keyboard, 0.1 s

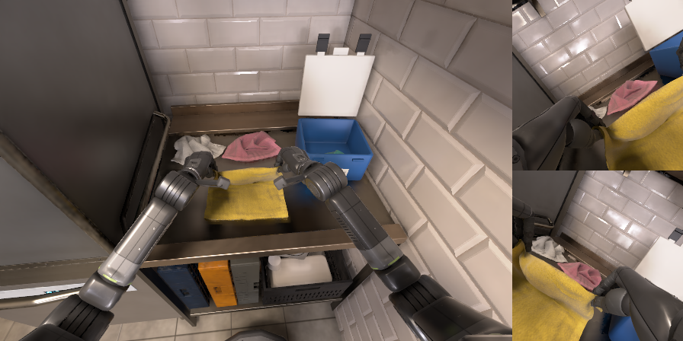R 75 508 500, -25 89 39, -21 -44 87, 0, tips 15 45 125, 23 54 127, 7 54 128, -12 47 121, -27 49 110. L -138 517 496, 14 89 44, 3 44 -90, 0, tips 15 -41 125, 22 -52 126, 3 -50 126, -12 -47 122, -28 -49 109. Base. Head -6 46. Camera 1476, 0 72 70, 100 0 0

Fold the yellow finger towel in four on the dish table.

R> d2 f3 s9 i1 j1 L> d1 f3 s8 i1
